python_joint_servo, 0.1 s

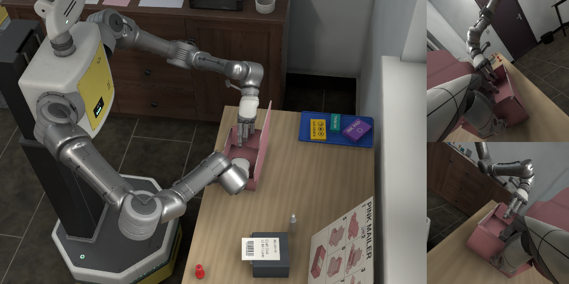R joints 66 52 -82 103 107 -34 -42, 586 -74 778, -1 15 -99, 1 99 15, 4, tips 16 35 134, 24 55 135, 5 55 133, -11 47 60. L joints 28 35 -23 106 82 -75 -44, 581 123 789, 3 -25 -97, -7 97 -25, 50, tips 14 -25 134, 26 -108 136, 6 -73 135, -11 -44 68. Torso joints 666. Base. Camera 806 -1146 2259, -17 63 -76, 98 19 -6
right.servo_j([1.160, 0.900, -1.429, 1.797, 1.875, -0.591, -0.741])
right.gripper.move(0.004)
right.move_thumb(0.016, 0.035, 0.134)
right.move_index(0.024, 0.055, 0.135)
right.move_middle(0.005, 0.055, 0.133)
right.move_ring(-0.011, 0.047, 0.060)
left.servo_j([0.491, 0.603, -0.407, 1.845, 1.432, -1.308, -0.773])
left.gripper.move(0.050)
left.move_thumb(0.014, -0.025, 0.134)
left.move_index(0.026, -0.108, 0.136)
left.move_middle(0.006, -0.073, 0.135)
left.move_ring(-0.011, -0.044, 0.068)
torso.move(0.666)
base.move(0.000, 0.000, 0.000)

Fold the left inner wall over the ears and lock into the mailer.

right.servo_j([1.154, 0.897, -1.424, 1.789, 1.887, -0.597, -0.753])
right.gripper.move(0.000)
right.move_thumb(0.020, 0.070, 0.118)
right.move_index(0.020, 0.034, 0.123)
right.move_middle(0.006, 0.045, 0.127)
right.move_ring(-0.011, 0.046, 0.061)
left.servo_j([0.483, 0.603, -0.396, 1.828, 1.452, -1.302, -0.801])
left.gripper.move(0.045)
left.move_thumb(0.014, -0.027, 0.133)
left.move_index(0.026, -0.106, 0.137)
left.move_middle(0.006, -0.070, 0.134)
